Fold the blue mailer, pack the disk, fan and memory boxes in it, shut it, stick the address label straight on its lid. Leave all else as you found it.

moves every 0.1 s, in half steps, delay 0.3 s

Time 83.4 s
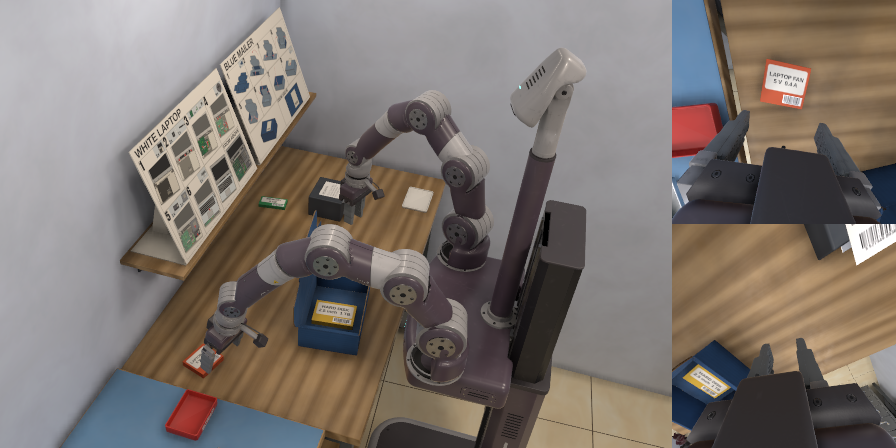C538 R528808649498600502562500579035e567701618 L442825532479597515557500582094e508723514

hold
L500498500
hold
hold
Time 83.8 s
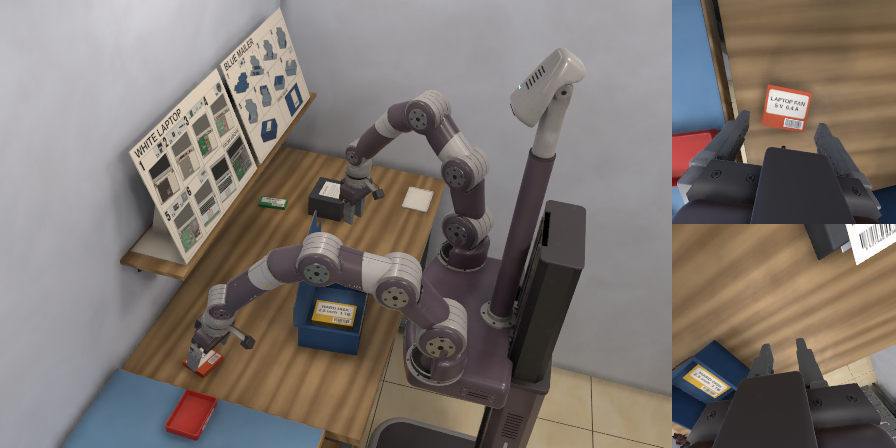C538 R528808649498600502562500579035e567701618 L435827535475595518557500582094e504729514

hold
L497516504496500497500
L494532509495502493500
L494538509494502491500
L495532507494500491500
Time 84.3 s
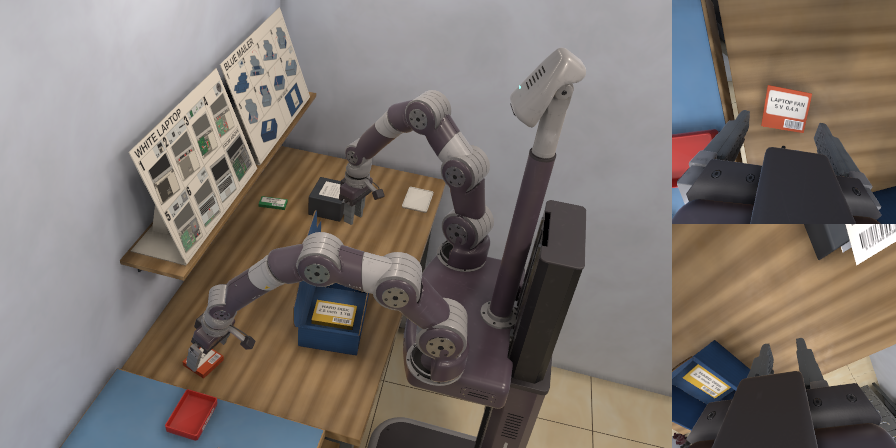C538 R528808649498600502562500578035e567701618 L435827535475595518557500582094e504729514

L497524504493500493500
L500516502495500493500
L502514500497500493500
L500510500497500495500
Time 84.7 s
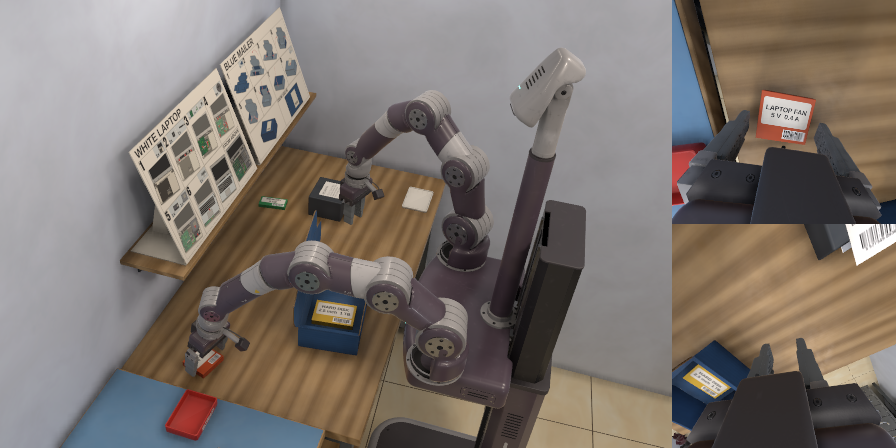C538 R527808649498600502562500579035e567701618 L434835537482597513558500581094e500738517

L500506500
hold
hold
hold
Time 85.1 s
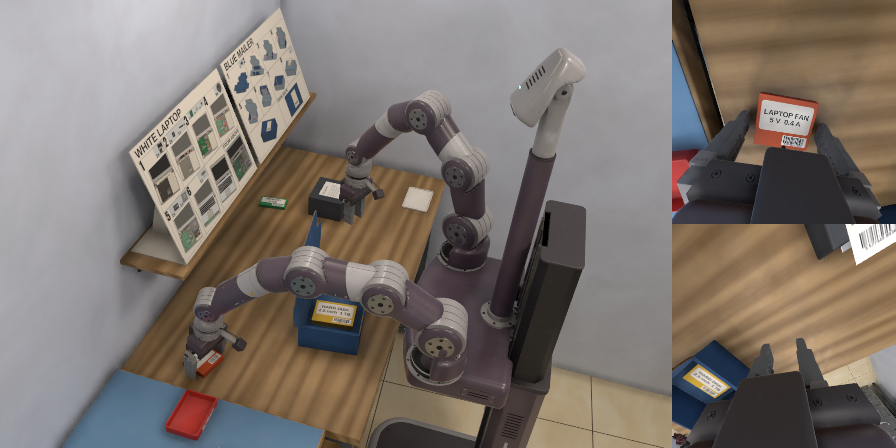C538 R528808649498600502562500578035e567701618 L433838538486599510558500581094e498742518

L502498498500500500496
hold
L500498500500500500496
hold
L502498500500500500496
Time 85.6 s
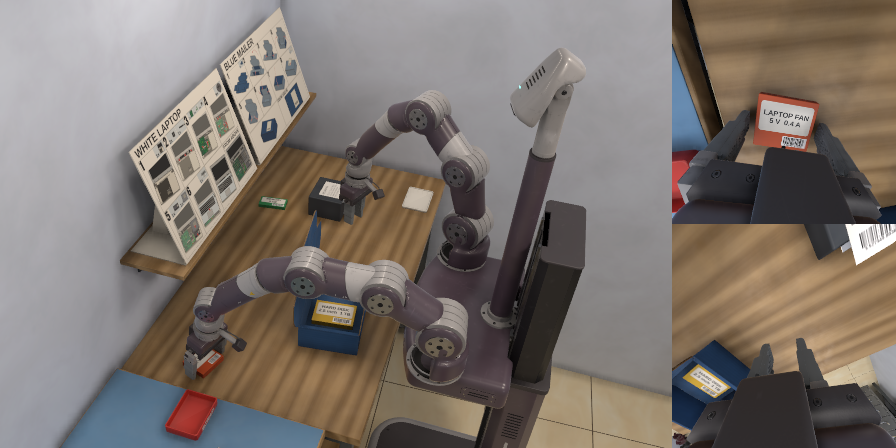C538 R528808649498600502562500578035e567701618 L433839538486599510558500581090e498743519

hold
L502498498500500502496
hold
L502498498500500500496
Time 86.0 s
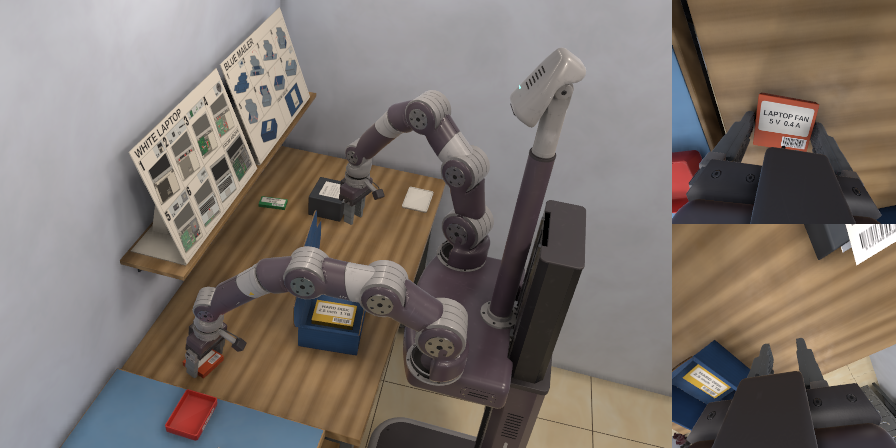C538 R528808649498600502562500578035e567701618 L433839538486599510558500581082e498743519

hold
L502498500500500500496
hold
L502490498500500500496
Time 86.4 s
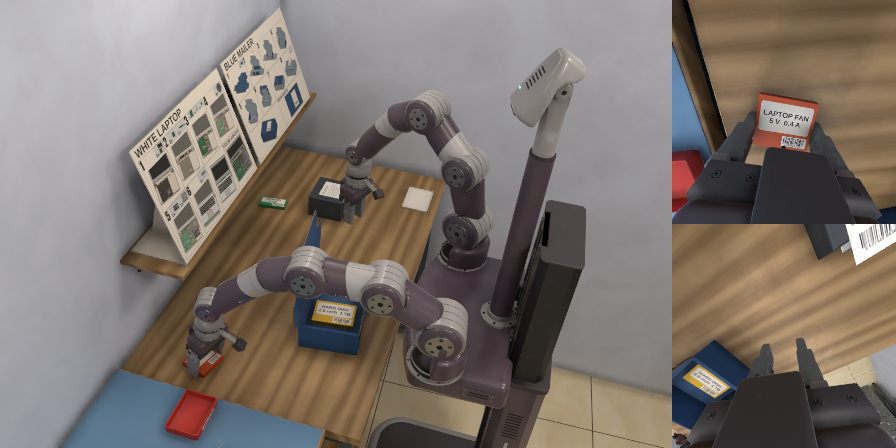C538 R528808649498600502562500579035e567701618 L433838538486598510558500581075e498743519

L503480496
L514466490502500500505
L532452477
L552444469
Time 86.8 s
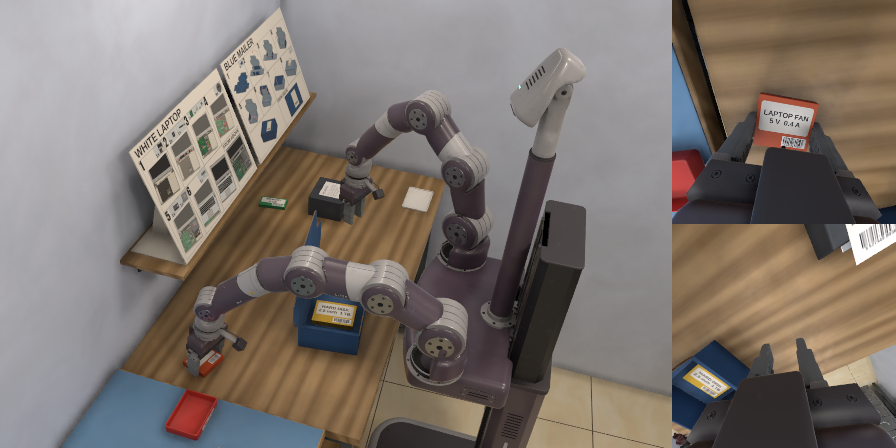C538 R528808649498600502562500578035e567701618 L433838538486598510558500581074e498742519

L567446467498498498500
L583454468498494498500
L596466474500490498500
L610472477500488498500
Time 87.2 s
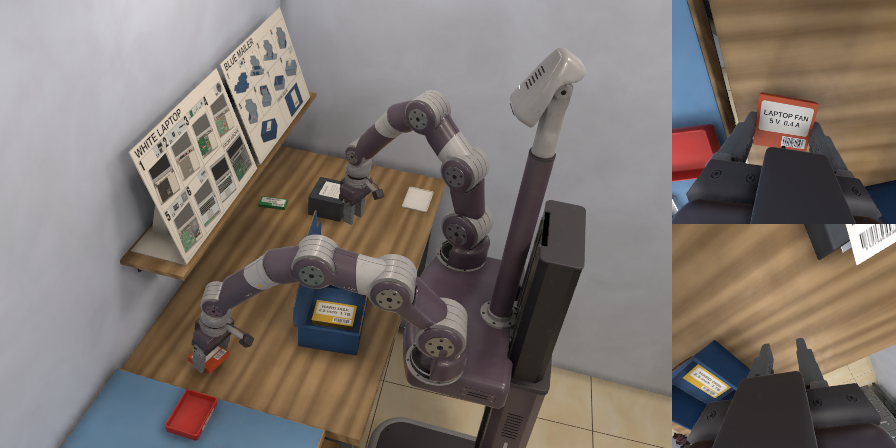C538 R528808649498600502562500579035e567701618 L439829533485598511558500581073e503731516

L618476478498486498500
L619478480498486498500
L622478479500486498500
L620476478500484498500
